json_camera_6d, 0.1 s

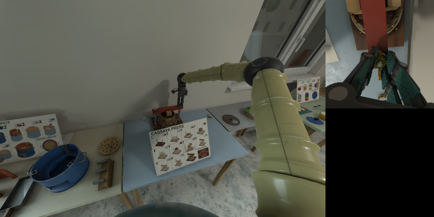R 156 -46 974, 1 80 60, 12 -60 79, 19. Base. Camera 780, 0 -80 -60
{"arm": {"position": [0.156, -0.046, 0.974], "rotation": [-0.992, -0.066, 0.105, 0.124, -0.599, 0.791], "gripper": 0.019}, "base": [0.000, 0.000, 0.000]}

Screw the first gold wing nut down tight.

{"arm": {"position": [0.156, -0.047, 0.974], "rotation": [-0.986, -0.093, 0.138, 0.166, -0.598, 0.784], "gripper": 0.000}, "base": [0.000, 0.000, 0.000]}
